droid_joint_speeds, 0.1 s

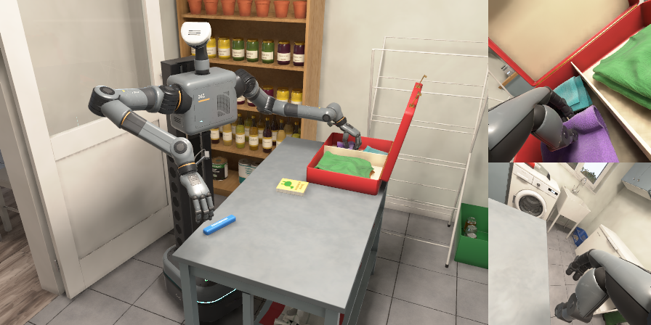R joints 75 101 -95 122 53 -42 69, 563 -384 986, 0 0 -100, 98 -19 0, 57, tips 17 10 124, 27 83 125, 6 83 125, -16 83 121. L joints -22 47 25 95 46 -51 10, 397 672 844, 5 2 -100, -89 -46 -5, 14, tips 14 -31 124, 25 -62 125, 6 -63 125, -14 -61 121. Torso joints 673. Base. Camera 1565 -1035 1748, -69 58 -44, 65 76 -2

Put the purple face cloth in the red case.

[0.00, 0.00, 0.00, 0.00, 0.00, 0.00, 0.00, 0.41, 0.000, 0.000, 0.000, 0.000, 0.000, 0.000, 0.000, 0.000, 0.000, 0.000, 0.000, 0.000, -0.01, 0.02, 0.02, 0.03, 0.01, -0.03, 0.01, 0.79, 0.009, 0.018, 0.000, 0.002, -0.015, 0.003, 0.000, -0.016, 0.000, -0.001, -0.010, -0.002, 0.000, 0.000, 0.000, 0.00]
